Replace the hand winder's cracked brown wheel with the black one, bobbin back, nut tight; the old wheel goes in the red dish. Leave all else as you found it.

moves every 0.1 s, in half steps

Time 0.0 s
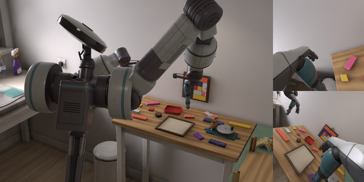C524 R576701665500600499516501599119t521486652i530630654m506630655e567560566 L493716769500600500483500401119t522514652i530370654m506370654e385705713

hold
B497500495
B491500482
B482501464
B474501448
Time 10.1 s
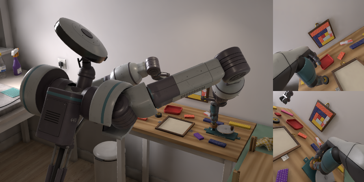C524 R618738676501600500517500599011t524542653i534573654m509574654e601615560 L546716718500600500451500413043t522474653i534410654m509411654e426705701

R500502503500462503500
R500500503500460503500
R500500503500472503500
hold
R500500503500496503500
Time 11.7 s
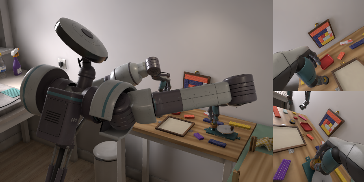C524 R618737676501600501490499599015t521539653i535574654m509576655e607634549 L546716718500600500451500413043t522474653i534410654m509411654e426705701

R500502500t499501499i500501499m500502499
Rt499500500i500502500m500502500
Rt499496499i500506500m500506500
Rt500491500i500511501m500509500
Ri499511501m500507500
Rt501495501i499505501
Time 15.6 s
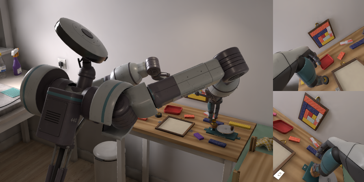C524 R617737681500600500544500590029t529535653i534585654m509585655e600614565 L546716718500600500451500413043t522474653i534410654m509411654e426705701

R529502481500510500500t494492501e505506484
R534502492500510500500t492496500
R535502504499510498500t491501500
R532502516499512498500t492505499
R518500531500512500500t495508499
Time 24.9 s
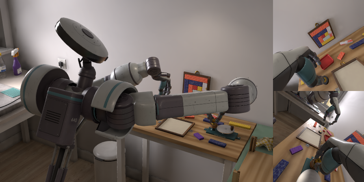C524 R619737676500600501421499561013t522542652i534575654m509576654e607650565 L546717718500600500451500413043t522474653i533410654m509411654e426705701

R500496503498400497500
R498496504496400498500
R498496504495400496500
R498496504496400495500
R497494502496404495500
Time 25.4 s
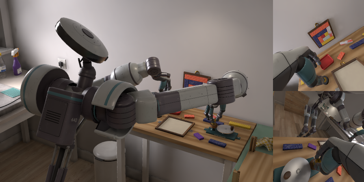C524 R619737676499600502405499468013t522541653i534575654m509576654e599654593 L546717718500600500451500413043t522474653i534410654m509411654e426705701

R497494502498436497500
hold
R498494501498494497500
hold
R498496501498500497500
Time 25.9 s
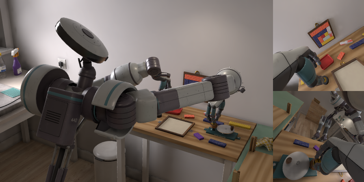C524 R619737677498600501419499442013t523541653i534574654m509575654e595653600 L547717718500600500451500413043t522474653i533410654m509411654e426705701

R498498501500500500500
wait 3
Rt499513496i499494498m500495498
Rt499506498i499497499m500498499
Rt500499500i500501500m500501500
hold
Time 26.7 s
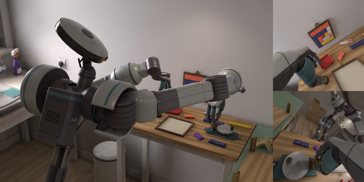C524 R619737677497600501419499442015t523540653i534575654m509575654e595654600 L546717718500600500451500413043t522474653i533410654m509411654e426705701

Ri500501500m500501500
Rt499500500i500501500m500501500
R500500500t500499500i500502500m500502500
Rt499495500i500506500m500506500
Rt499491500i499509500m500507500
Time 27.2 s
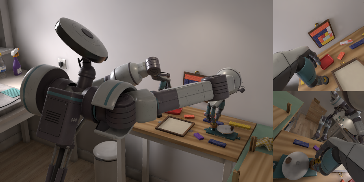C524 R618736677498600501419499442019t523538653i534578655m509577654e595654600 L546717718500600500451500413043t522474653i534410654m509411654e426705701

Rt499493500i500507500m500506500
Rt499497500i500503500
hold
hold
R500500500499500498500
R500502500498502497500
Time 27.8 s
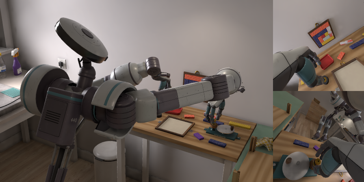C524 R619736677499600500419499442033t521531653i534585655m509584654e595653600 L546717718500600500451500413043t522474653i534410654m509411654e426705701

R500502500499514498500
R500502500500534500500
R500502497500558500500
R502500496500580500500
R502498496501594502500
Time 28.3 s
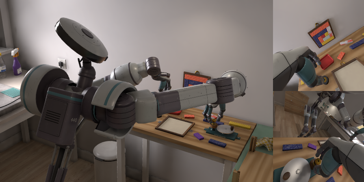C524 R619737677501600499401501485033t521531653i534585655m509584654e599654592 L546717718500600500451500413043t522474653i534410654m509411654e426705701

R502498496501598502500
R499498496503598500500
R499498496504596502500
R499498496504570502500
R499498498504532502500
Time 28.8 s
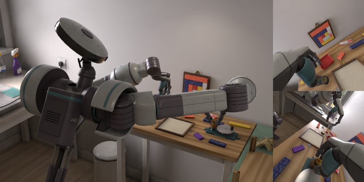C524 R618737676500600499417501556033t521531653i534585655m509584654e607650566 L546716717500600500451500413043t522474653i534410654m509411654e426705701

R498500501
Rt500502500i500499500
Rt500505500i500496500m500496500
Rt500506500i500495500
Rt500505500i500495500m500496500
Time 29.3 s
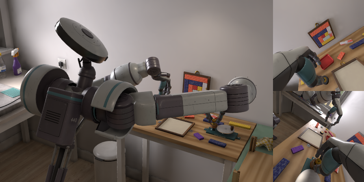C524 R618737676500600500418500557024t521536653i534581655m509581654e607650564 L546717718500600500451500413043t522474653i534410654m509411654e426705701

Rt500504500i500495500m500496500
Rt500504500i500495500m500496500
Rt500504500i500495500m500496500
Rt500499500i500495500m500495500
Rt500502500i500499500m500499500
Rt500508498i499497499m500497499
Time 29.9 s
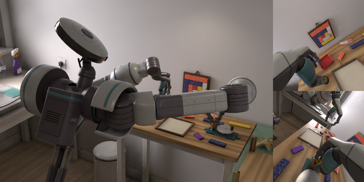C524 R618737676500600500418500557018t522538654i534575655m509577655e607650564 L546716718500600500451500413043t522474653i534410654m509411654e426705701

Rt501516496i499495498m500495498
Rt501518494i498493497m500493496
Rm500493497
R501500502500486500500t501517495i499492498m499492497
R501498502500468500500
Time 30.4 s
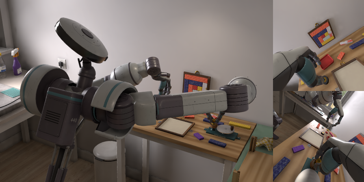C524 R618737676500600500414500551014t522541653i534575655m509577654e607651565 L546716718500600500451500413043t522474653i534410654m509411654e426705701

R500498503500442500500
R501498504499420498500t500516495
R499498506499406498500
R498496504499402498500m500491496
R498496504499402498500
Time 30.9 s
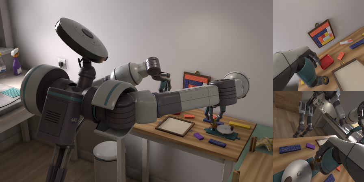C524 R619736676499600502402500479013t523541653i534573655m508577655e601653587 L546717718500600500451500413043t522474653i534410654m509411654e426705701

R496496505496404498500
R496496505496430498500
R495496504496468498500
R497496502499492498500
R498498501
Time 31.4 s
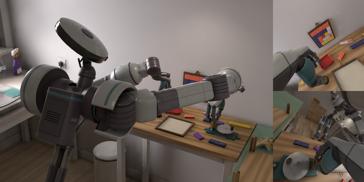C524 R619736676500600500418500442013t523541653i534573655m508576654e596653599 L546717718500600500451500413043t522474653i534410654m509411654e426705701

hold
R497488502t498516495
R498472501
R498456501500506500500
R502450496500516500500
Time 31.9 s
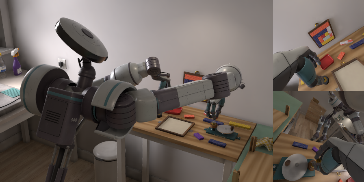C524 R618730677500600500417500445013t522541653i534573654m508577654e596651599 L546717718500600500451500413043t522474653i534410654m509411654e426705701

R515450489500526500500 L511500492
R534450482500532500500 L528502484
R551460472500536503500 L552504469
R564474465500538503500 L572506460
R570486464501538502500 L587508449500502500500e578492475
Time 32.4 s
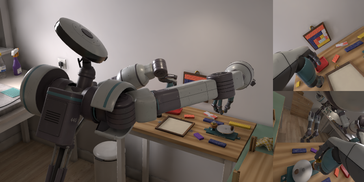C524 R628720672500600500405499469013t522541653i534572654m508577654e599647591 L556717712500600500452500413043t522474653i533410654m509411654e436705698

R572494462500538500500 L593508444e582488470
R570498461500538500500 L594510446502502499500e583488464
R569498462502538499500 L596510445e584488458
R566500464502536499500 L595512443502502499500e584486456
R559500469500532500500 L596512442e578464465
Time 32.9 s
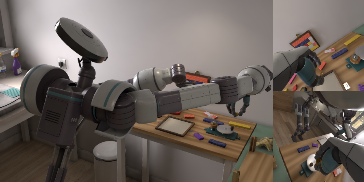C524 R648719661499600500400499506013t522541653i534572654m508577654e602650584 L583720696499600500450500413043t522474653i533410654m509411654e458701689

R545500477500524500500 L595514443502502499500e572436477
R528500484499516498500 L594516446e570416481
R514500492499510498500 L593518444499502498500e573412474
R508500497 L591522445e574416463
R503498498 L583526451499502498500e567428456
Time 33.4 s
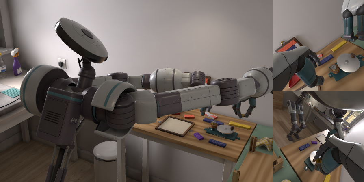C524 R653719658500600500401500517013t522541653i534572654m508577654e602651584 L607726682499600500449499414043t522474653i533410654m509411654e478681681

L570528461e559448452
R500500500 L545528474
L521526487
L504520499
L501510502
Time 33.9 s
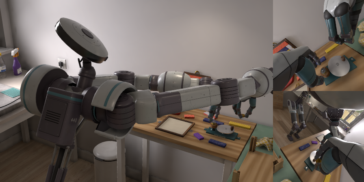C524 R653719658500600500401500517013t522541653i534572654m508577654e602651583 L616732678499600500448500414043t522474653i533410654m509411654e487676672

L502504499
hold
hold
hold
hold
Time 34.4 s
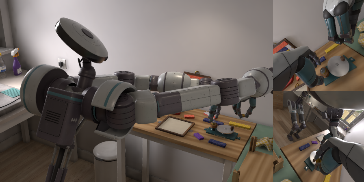C524 R653719658500600500401500517013t522541653i534572654m508577654e602651583 L616732677500600500448500414043t522474653i533410654m509411654e487676672

L509508498t500499500
L516516495t500496500i500504500m500504500
L514526495i500501500m500501500
R502500499 L506528498t500492498i500503499m500503499
L500524500t499499500i500501500m500501500
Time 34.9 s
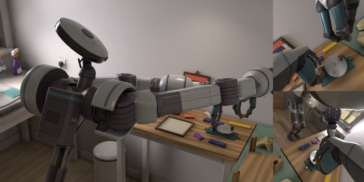C524 R654719658500600500401500517013t522541653i534572654m508577654e602651583 L618737676499600500448499414035t522468653i533413654m509413654e489679669

L498514501t500498500m500502500
L498508501t500495499i500503500m500503499
L500506500t500501500i500501500m500501500
hold
Lm500499501
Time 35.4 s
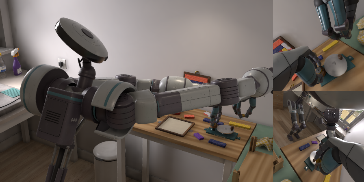C524 R653719658500600500401500517013t522541653i534572654m508577654e602651584 L618739677500600500448500414033t521468653i533414654m509415654e489680669

Lt500500501i500501500m500501500
Lt500496500i500504500m500504500
Lm500505500
Lt500495500i500504500m500504500
Lt500496500i500504500m500505500
Li500504500m499500500
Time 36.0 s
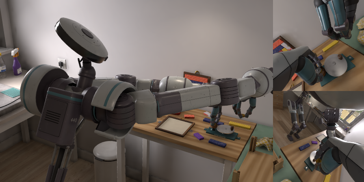C524 R653719658500600500401500517013t522541653i534572654m508577654e602651584 L618739677500600500448500414024t522464653i533419654m509419654e489680669

Lt500496500i500504500m500499500
Lt500496500i500504500
Lt500496500i500499500
Lt500496500
Lt500498500i500502500m500501500
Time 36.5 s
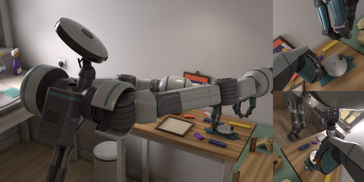C524 R653719658500600500401500517013t522541653i534572654m508577654e602651584 L618739677500600500448500414019t522459653i534421654m509418655e489680668

Lt500496498i499505499m500504499
Lt500493497i499507498m500506498
Lt501492497
Lt501492498
hold
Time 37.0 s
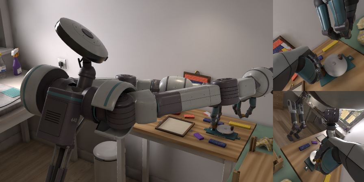C524 R653719658500600500401500517013t522541653i534572654m508577654e602651584 L618739677500600500448500414017t522459653i533424654m509420654e489680668

hold
L500484500
L500468500e502476506
Rt500515496m500490496 L500456500
L498454501
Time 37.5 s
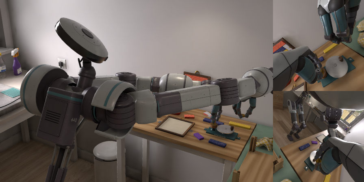C524 R653719658500600500401500517013t522541653i534572654m508577654e602651584 L618734677500600500448500414017t522459653i533424654m509420654e489676669

L488460507
L472466516
L448478531
L431490541t501491498e435502567
L428510543500500500500t501490497i499505499m499505498e433508564
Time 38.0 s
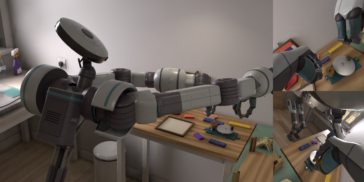C524 R654719658500600500401500517013t522541653i534572654m508577654e602651584 L611726681500600500448500414017t522459653i533424654m509420654e480675680

L438526538t501488497i499506499
L459552522t501488496m499506498
L477570512t501490497m500505498
L491582504t501492498i500504499m500504499e489538498
L498578504t501493498e497534492
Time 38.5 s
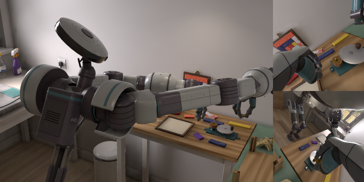C524 R653719658500600500401500517013t522541653i534572654m508577654e602651584 L599740688500600500448500414016t522458653i534424654m509420654e471682687

L500562500e501528492
L500542497e500522493
Ri498493497 L500526500t500492498e499514496
L500520500e499510496
L500512500i499504499
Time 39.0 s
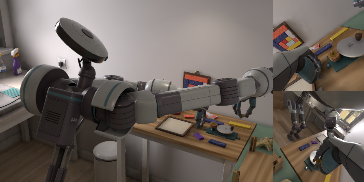C524 R653719658500600500401500517013t521541653i534572654m508577654e602651584 L599751688500600500448500414016t521458653i534424654m509420654e471688685

L500506500
hold
Rt501511497i499497499m500492497
L500500500t501492498
hold
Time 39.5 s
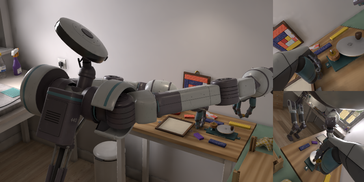C524 R653719658500600500401500517013t521541653i534572654m509577654e602651584 L599752688500600500448500414016t521458653i534424654m509420654e471688685

Lt501494499i499503499m500503499
Lt500498500i500501500m500501500
Lt500501500i500499500m500499500
hold
Lt500501500i500499500m500499500
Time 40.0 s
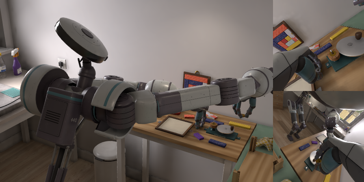C524 R653719658500600500401500517013t522541653i534572654m509577654e602651584 L599752688500600500448500414018t521459653i534423655m509419655e471688685

Lt500501500i500499500m500499500
Lt500503500i500497500m500497500
Lt500509500i500492500m500493500
Lt500510500i500493500m500494500
Lt500510500i500496500m500498500
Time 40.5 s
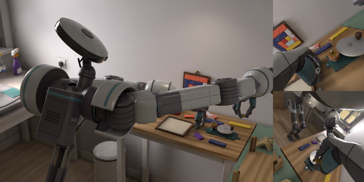C524 R653719658500600500401500517013t522541653i534572654m509577654e602651584 L599752688500600500448500414034t521468653i534416655m509412655e471688685

L500498500t500507500m500502500
L500484500t501504500
L500466500i499497500m500499500
L500444500t500503500i499494500m500495500
L502432499t500506500i500491500m500491500e503462510
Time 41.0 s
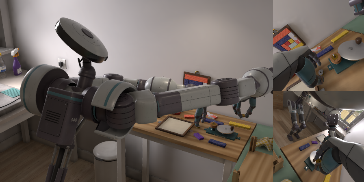C524 R653719658500600500401500517013t522541653i534572654m509577654e602651584 L599744688500600500448500414042t522474653i533412655m509411655e471685686

L511430495t500507500i500491500m500491500e512456503
L521438487
L538454477
L551472472
L561488465
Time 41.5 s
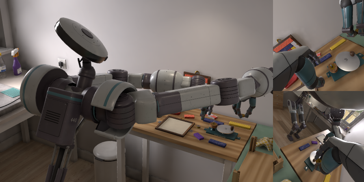C524 R653719658500600500401500517013t522541653i534572654m509577654e602651584 L608731683500600500448500414056t522480653i533404655m509404655e478677682

L560498466
L545502474e541490458
L528502484
L512500493
L505500496
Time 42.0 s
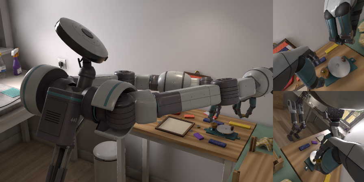C524 R653719658500600500401500517013t522541653i534572654m509577654e602651584 L616731678500600500448500414056t522480653i533404655m509403655e488676672

hold
L502500499
hold
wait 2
L506516498
L512532496
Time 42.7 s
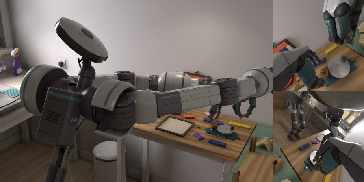C524 R653719658500600500401500517013t522541653i534572654m509577654e602651584 L617732678500600500448500414056t522480653i533404655m509403655e488676671

L512546496
L507546500
L501536502
L500522500
L499512498
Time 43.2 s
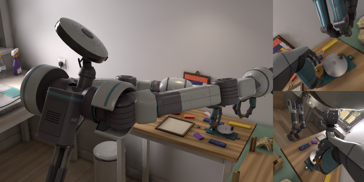C524 R653719658500600500401500517013t522541653i534572654m509577654e602651584 L619742678500600500448500414056t522480653i533404655m509403655e489681668

L499506498
hold
hold
Lt500498500i500502500m500502500
Rt500511497i499497500 Lt500494500i500505500m500505500
Lt500495500i500505500
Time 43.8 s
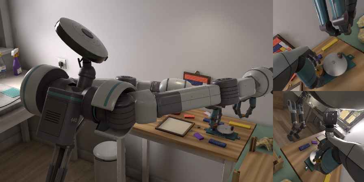C524 R653719658500600500401500517014t522541653i534573654m509577654e602651584 L619743677500600500448500414052t522478653i533406655m509405655e489682668

Lt500496500i500505500m500505500
Lt500497500i500505500m500505500
Lt500497500i500505500m500505500
Rt500512496i499496498m500491496 Lt500497500i500505500m500505500
Lt500497500i500505500m500505500
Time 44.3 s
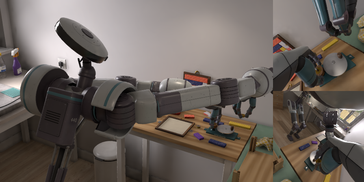C524 R653719658500600500401500517014t522541653i534573655m509577654e602651584 L619743677500600500448500414039t522473653i533413655m509413655e489682668

Rt500513496 Lt499497500i500501500m501500500
Li500502499m500502499
Lt500491498i499505498m500505498
Rt500514496i499495498 Lt502485497i499509498m500509497
Rm500491496 Lt502484496m500509497
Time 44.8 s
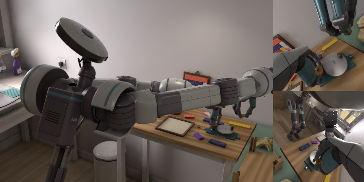C524 R653719658500600500401500517013t522541653i534573654m509577654e602651584 L619743677500600500448500414036t521471653i533415654m509414654e489682668

Rt500515496 Lt502484496i499510498m500510497
hold
Rm500490496
Rt500516495
L500496500
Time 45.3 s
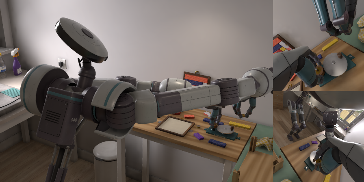C524 R653719658500600500401500517013t522541653i534572654m509577654e602651584 L619743677500600500448500414035t522470653i534415654m509414654e489682668

L500484500
L500468500e500478507
L499458498
L499454498
L500454500500502500500
